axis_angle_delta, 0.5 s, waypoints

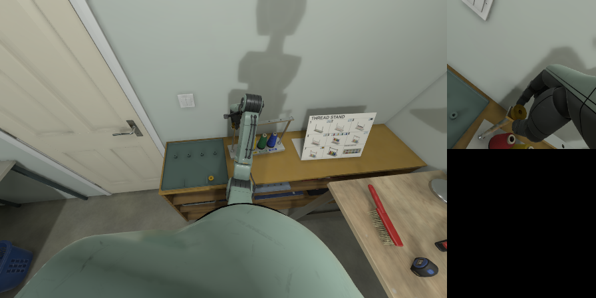R 670 217 281, 2 2 -100, 81 58 3, 13, tips 15 34 148, 24 79 150, 8 53 84, -13 50 74. Base. Head 24 54. Camera 97 30 865, 54 24 -81, 41 -91 0

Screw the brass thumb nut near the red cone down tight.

position: 0.0 0.1 0.1; rotation: 0.80 -0.59 -0.11 0.9; gripper: 2.0; thumb: -0.1 -0.4 0.0; index: 0.3 0.5 0.0; middle: 0.0 0.0 0.0; ring: 0.0 0.0 -0.1
base: 0.0 0.0 0.0
